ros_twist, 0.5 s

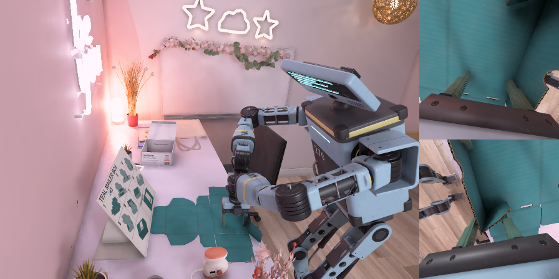R 441 -95 49, 0 0 -100, 100 1 0, 50. L 481 53 15, 0 0 -100, -100 -1 0, 80. Base. Camera 706 1017 839, -9 -91 -40, -100 8 5

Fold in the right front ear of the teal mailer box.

right_twist: {linear: {x: -0.021, y: 0.032, z: 0.000}, angular: {x: -0.01, y: 0.00, z: 0.00}}
right_gripper: {position: 0.010}
left_twist: {linear: {x: 0.000, y: 0.000, z: 0.000}, angular: {x: 0.00, y: 0.00, z: 0.00}}
left_gripper: {position: 0.080}
cmd_vel: {linear: {x: 0.000, y: 0.000}, angular: {z: 0.000}}
